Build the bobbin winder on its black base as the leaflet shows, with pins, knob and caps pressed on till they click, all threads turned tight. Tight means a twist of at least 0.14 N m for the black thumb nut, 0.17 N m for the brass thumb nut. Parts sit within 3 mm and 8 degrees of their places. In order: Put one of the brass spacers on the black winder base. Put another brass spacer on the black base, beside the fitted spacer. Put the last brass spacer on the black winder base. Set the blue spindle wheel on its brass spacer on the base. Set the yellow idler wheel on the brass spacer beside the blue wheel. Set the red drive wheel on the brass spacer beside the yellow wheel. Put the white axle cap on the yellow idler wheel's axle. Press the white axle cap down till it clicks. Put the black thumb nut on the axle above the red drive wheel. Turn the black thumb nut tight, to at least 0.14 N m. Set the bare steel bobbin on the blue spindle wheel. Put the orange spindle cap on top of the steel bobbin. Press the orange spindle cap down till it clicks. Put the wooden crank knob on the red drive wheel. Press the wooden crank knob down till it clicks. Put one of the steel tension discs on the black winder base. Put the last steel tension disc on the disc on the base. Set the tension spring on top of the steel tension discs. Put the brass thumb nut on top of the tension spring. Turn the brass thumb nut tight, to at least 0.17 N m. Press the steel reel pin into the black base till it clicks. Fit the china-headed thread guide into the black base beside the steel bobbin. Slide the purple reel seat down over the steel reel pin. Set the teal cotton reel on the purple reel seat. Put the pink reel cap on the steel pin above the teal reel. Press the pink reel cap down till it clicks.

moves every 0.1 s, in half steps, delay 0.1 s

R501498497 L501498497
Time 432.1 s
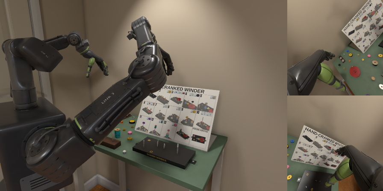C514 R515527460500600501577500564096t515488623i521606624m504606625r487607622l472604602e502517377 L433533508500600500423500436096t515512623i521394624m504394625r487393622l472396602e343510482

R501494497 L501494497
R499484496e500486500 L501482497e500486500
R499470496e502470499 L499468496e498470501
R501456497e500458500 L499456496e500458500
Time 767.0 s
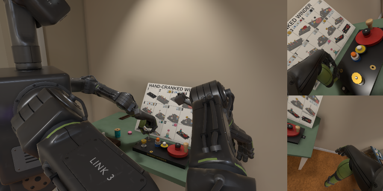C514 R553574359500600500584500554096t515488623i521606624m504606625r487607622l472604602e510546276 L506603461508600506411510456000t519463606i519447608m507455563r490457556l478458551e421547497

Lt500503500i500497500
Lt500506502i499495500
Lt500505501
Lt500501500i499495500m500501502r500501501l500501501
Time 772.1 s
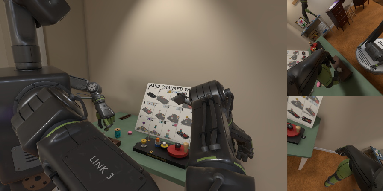C514 R553574359500600500584500554096t515488623i521606624m504606625r487607622l472604602e510546276 L449598463500600500434500575014t517473606i517433608m507457574r490460566l478461560e363534496

L497524500
L497528500
L499524501
L497516500
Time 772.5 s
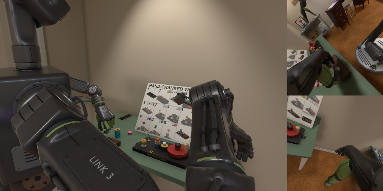C514 R553574359500600500584500554096t515488623i521606624m504606625r487607622l472604602e510546276 L448603463500600500434500575014t517473606i517433608m507457574r490460566l478461560e364534496

hold
hold
Lt500495500i500505500
hold
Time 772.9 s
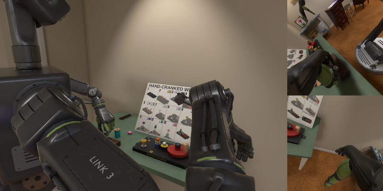C514 R553574359500600500584500554096t515488623i521606624m504606625r487607622l472604602e510546276 L448605463500600500434500575014t517473606i517433608m507457574r490460566l478461560e364535496

Li500505500
Li500505500
Lt500499500i501505500
Lt500499500i501505500
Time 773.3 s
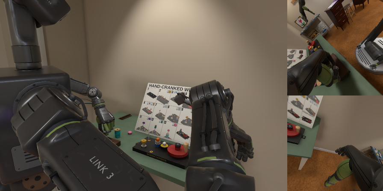C514 R553574359500600500584500554096t515488623i521606624m504606625r487607622l472604602e510546276 L448605463500600500434500575005t517468606i518439608m507457574r490460566l478461560e364535496

Lt500497500i501505500
Lt500501499i500501499
Lt500498498i500502498m500500499r500500499l500500499
Lt501496497i501504497m500500497r500500497l501500497
